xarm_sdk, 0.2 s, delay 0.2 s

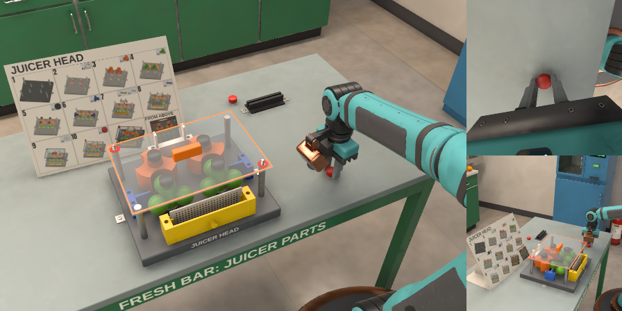R 408 -56 18, 0 0 -100, -100 -9 0, 27. Base. Camera -253 559 884, 66 -32 -68, -45 -89 -1
arm.set_servo_cartesian([407.6, -56.3, 17.6, 179.9, -0.1, -85.0])
arm.set_gripper_position(207)
base.move(0.0, 0.0, 0.0)

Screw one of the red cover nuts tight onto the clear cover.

arm.set_servo_cartesian([407.9, -51.8, 26.6, 180.0, -0.1, -83.2])
arm.set_gripper_position(82)
